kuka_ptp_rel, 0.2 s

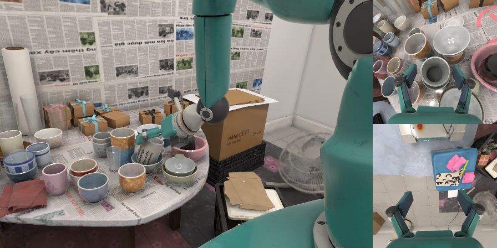R joints -31 41 104 -23 48 48, 439 9 666, 0 0 -100, 0 100 0, 96. L joints 68 49 108 -136 53 -37, 164 718 476, -23 75 -62, 94 0 -35, 80. Torso joints 291. Camera -156 153 803, 56 73 -38, 80 -59 5

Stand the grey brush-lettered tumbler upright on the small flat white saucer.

L: PTP_REL {A1 -0.02, A2 0.05, A3 -0.04, A4 0.03, A5 0.07, A6 0.00}
L: GRIP(51.0)
